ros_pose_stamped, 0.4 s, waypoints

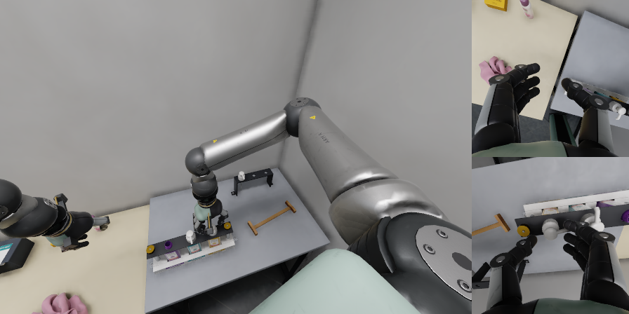R 455 -136 1035, 0 0 -100, 28 96 0, 44, tips 0 -31 145, 23 30 147, 0 30 146, -23 29 147. L 579 206 1117, 35 -2 -94, 1 -100 3, 35, tips 0 28 144, 23 -25 147, 0 -25 146, -23 -25 146. Base. Camera 129 -43 1657, 64 -39 -66, -52 -86 0
right_pose: {position: {x: 0.4545, y: -0.1362, z: 1.0353}, orientation: {x: -0.143, y: -0.990, z: 0.000, w: 0.000}}
right_gripper: {position: 0.0440}
right_thumb: {thumb_x: 0.0000, thumb_y: -0.0314, thumb_z: 0.1451}
right_index: {index_x: 0.0230, index_y: 0.0295, index_z: 0.1467}
right_middle: {middle_x: 0.0000, middle_y: 0.0303, middle_z: 0.1463}
right_ring: {ring_x: -0.0230, ring_y: 0.0294, ring_z: 0.1469}
left_pose: {position: {x: 0.5792, y: 0.2057, z: 1.1174}, orientation: {x: 0.984, y: 0.007, z: 0.179, w: 0.012}}
left_gripper: {position: 0.0351}
left_thumb: {thumb_x: 0.0000, thumb_y: 0.0276, thumb_z: 0.1445}
left_index: {index_x: 0.0230, index_y: -0.0253, index_z: 0.1466}
left_middle: {middle_x: 0.0000, middle_y: -0.0252, middle_z: 0.1462}
left_ring: {ring_x: -0.0230, ring_y: -0.0251, ring_z: 0.1465}
base: {forward: 0.0000, left: 0.0000, turn_left: 0.000}

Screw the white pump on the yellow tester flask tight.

right_pose: {position: {x: 0.4540, y: -0.1355, z: 1.0348}, orientation: {x: 0.309, y: -0.951, z: -0.001, w: 0.003}}
right_gripper: {position: 0.0443}
right_thumb: {thumb_x: 0.0000, thumb_y: -0.0317, thumb_z: 0.1450}
right_index: {index_x: 0.0230, index_y: 0.0293, index_z: 0.1467}
right_middle: {middle_x: 0.0000, middle_y: 0.0304, middle_z: 0.1462}
right_ring: {ring_x: -0.0230, ring_y: 0.0297, ring_z: 0.1469}
left_pose: {position: {x: 0.5789, y: 0.2057, z: 1.1175}, orientation: {x: 0.984, y: 0.007, z: 0.179, w: 0.012}}
left_gripper: {position: 0.0352}
left_thumb: {thumb_x: 0.0000, thumb_y: 0.0273, thumb_z: 0.1444}
left_index: {index_x: 0.0230, index_y: -0.0254, index_z: 0.1465}
left_middle: {middle_x: 0.0000, middle_y: -0.0252, middle_z: 0.1463}
left_ring: {ring_x: -0.0230, ring_y: -0.0252, ring_z: 0.1464}
base: {forward: 0.0001, left: 0.0001, turn_left: 0.000}
